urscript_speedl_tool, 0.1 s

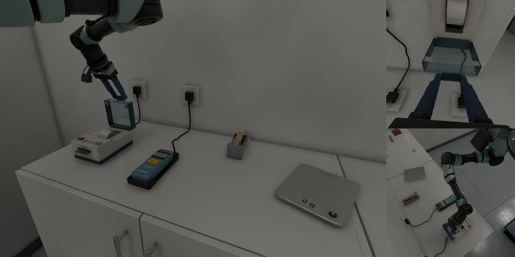R -293 217 835, 20 87 45, -92 0 40, 40. Camera 412, 0 39 92, 100 0 0

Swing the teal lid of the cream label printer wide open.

speedl(in_tool([-0.050, 0.005, 0.048, 0.00, 0.00, 0.00]), a=5)
rq_move(144)
